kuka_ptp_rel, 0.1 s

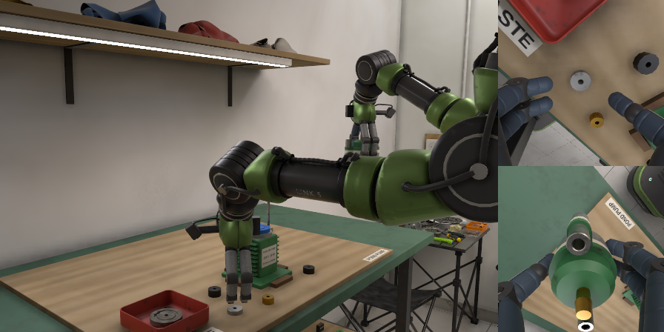R joints 13 18 102 -18 -83 -155, 592 -372 249, 0 0 -100, -75 66 0, 49, tips 0 -33 145, 12 33 146, -12 33 147. L joints -1 6 84 31 -60 130, 559 165 53, 3 -2 -100, 75 -67 4, 56, tips 0 37 136, 12 -36 136, -12 -37 136. Torso joints 759. Base. Camera 60 715 366, 64 -76 -12, -76 -65 0

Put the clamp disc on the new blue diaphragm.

R: GRIP(33.8)
L: PTP_REL {A1 0.00, A2 0.13, A3 -1.14, A4 0.31, A5 0.86, A6 -0.60}
L: GRIP(47.2)
L: SET_index({index_x 0.0, index_y 1.1, index_z -0.1})
